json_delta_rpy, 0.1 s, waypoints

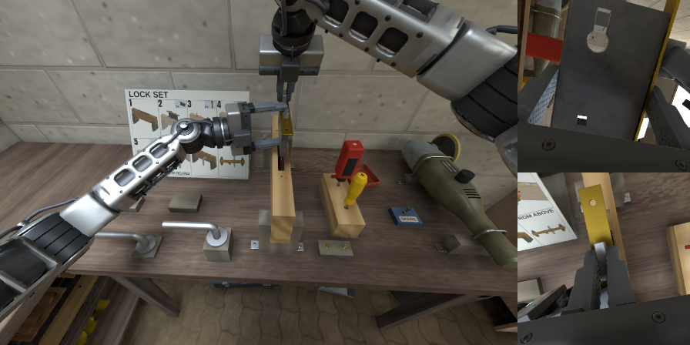R 570 -40 1158, 41 -1 -91, -1 -100 0, 8. L 534 -33 1100, 26 -97 0, 0 0 100, 82. Base. Head 2 44. Camera 122 3 1342, 72 2 -69, 3 -100 0

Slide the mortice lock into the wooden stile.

{"right": {"position": {"x": -0.7, "y": 0.4, "z": 0.7}, "rotation": {"roll": 0.4, "pitch": -0.6, "yaw": 0.3}, "grip": 0.01}, "left": {"position": {"x": -0.3, "y": 0.5, "z": 0.1}, "rotation": {"roll": 0.2, "pitch": 0.2, "yaw": -0.2}, "grip": 0.97}, "base": {"forward": 0.2, "left": -0.1, "turn_left": 0.0}, "head": {"pan": -0.3, "tilt": -0.1}}
